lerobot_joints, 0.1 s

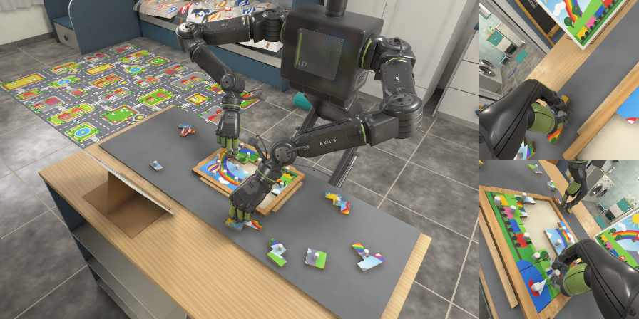R joints 81 48 -102 124 -140 53 -121, 426 -93 40, 3 2 -100, 83 55 3, 11, tips 15 33 125, 24 60 125, 6 58 126, -10 40 64, -21 39 58. L joints 88 28 -107 76 65 -42 47, 626 108 35, 0 0 -100, -95 30 0, 5, tips 15 -36 125, 24 -56 126, 7 -57 126, -9 -40 66, -21 -39 60. Torso joints 302. Base. Camera 1093 455 732, -60 -47 -65, -63 78 3
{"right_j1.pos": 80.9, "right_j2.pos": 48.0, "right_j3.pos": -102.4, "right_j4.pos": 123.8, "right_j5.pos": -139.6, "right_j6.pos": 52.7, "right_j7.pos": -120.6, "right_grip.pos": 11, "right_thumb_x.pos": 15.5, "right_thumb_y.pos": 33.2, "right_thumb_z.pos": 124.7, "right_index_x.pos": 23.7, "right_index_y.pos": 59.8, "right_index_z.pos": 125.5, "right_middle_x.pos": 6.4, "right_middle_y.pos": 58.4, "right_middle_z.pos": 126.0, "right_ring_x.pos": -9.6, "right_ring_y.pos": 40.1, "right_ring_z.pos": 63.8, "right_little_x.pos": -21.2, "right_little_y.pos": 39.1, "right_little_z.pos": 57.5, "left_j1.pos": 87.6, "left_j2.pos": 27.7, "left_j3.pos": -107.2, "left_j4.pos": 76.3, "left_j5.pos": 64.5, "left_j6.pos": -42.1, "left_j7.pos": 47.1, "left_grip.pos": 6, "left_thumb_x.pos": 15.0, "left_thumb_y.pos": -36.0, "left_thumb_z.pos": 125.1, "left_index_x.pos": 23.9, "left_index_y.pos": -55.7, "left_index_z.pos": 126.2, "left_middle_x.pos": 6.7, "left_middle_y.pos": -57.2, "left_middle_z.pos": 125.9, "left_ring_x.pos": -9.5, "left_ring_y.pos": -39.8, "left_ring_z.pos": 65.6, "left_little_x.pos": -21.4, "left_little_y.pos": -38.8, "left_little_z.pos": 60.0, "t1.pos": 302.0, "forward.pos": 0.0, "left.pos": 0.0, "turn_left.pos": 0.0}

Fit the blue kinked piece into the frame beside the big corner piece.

{"right_j1.pos": 80.9, "right_j2.pos": 48.0, "right_j3.pos": -102.4, "right_j4.pos": 123.8, "right_j5.pos": -139.6, "right_j6.pos": 52.7, "right_j7.pos": -120.6, "right_grip.pos": 25, "right_thumb_x.pos": 15.5, "right_thumb_y.pos": 28.2, "right_thumb_z.pos": 124.7, "right_index_x.pos": 23.7, "right_index_y.pos": 66.1, "right_index_z.pos": 125.5, "right_middle_x.pos": 6.4, "right_middle_y.pos": 66.9, "right_middle_z.pos": 126.1, "right_ring_x.pos": -9.6, "right_ring_y.pos": 40.1, "right_ring_z.pos": 65.8, "right_little_x.pos": -21.2, "right_little_y.pos": 39.1, "right_little_z.pos": 58.5, "left_j1.pos": 87.6, "left_j2.pos": 27.7, "left_j3.pos": -107.2, "left_j4.pos": 76.3, "left_j5.pos": 64.5, "left_j6.pos": -42.1, "left_j7.pos": 47.1, "left_grip.pos": 1, "left_thumb_x.pos": 15.0, "left_thumb_y.pos": -39.0, "left_thumb_z.pos": 124.1, "left_index_x.pos": 23.9, "left_index_y.pos": -53.7, "left_index_z.pos": 125.2, "left_middle_x.pos": 6.7, "left_middle_y.pos": -56.2, "left_middle_z.pos": 124.9, "left_ring_x.pos": -9.5, "left_ring_y.pos": -39.8, "left_ring_z.pos": 65.6, "left_little_x.pos": -21.4, "left_little_y.pos": -38.8, "left_little_z.pos": 59.0, "t1.pos": 302.0, "forward.pos": 0.0, "left.pos": 0.0, "turn_left.pos": 0.0}
